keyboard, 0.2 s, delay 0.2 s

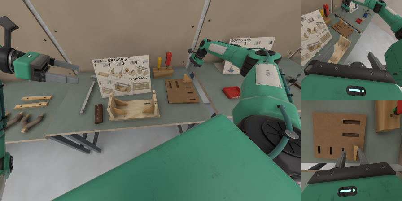R 318 524 720, -32 95 -7, -26 -2 97, 38. L -270 230 301, 80 52 30, 46 -21 -87, 110. Base. Camera 677, 0 79 61, 100 0 0

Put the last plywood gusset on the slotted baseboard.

R> d2 f9 w4 e3
